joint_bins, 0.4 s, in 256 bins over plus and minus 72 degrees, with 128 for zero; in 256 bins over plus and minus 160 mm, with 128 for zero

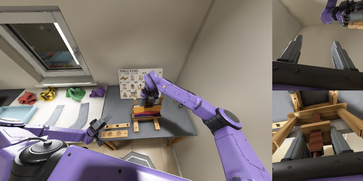R joints 73 15 107 94 27 129 9, 460 17 272, 0 0 -100, 33 -94 0, 55. L joints 36 81 74 119 80 -114 -92, 289 229 302, 44 -58 69, 76 -18 -63, 66. Torso joints 816. Base. Camera 125 18 787, 63 15 -77, 23 -97 0

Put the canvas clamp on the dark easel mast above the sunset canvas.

128 128 128 128 128 128 128 189 128 128 128 128 128 128 128 108 128 128 128 128
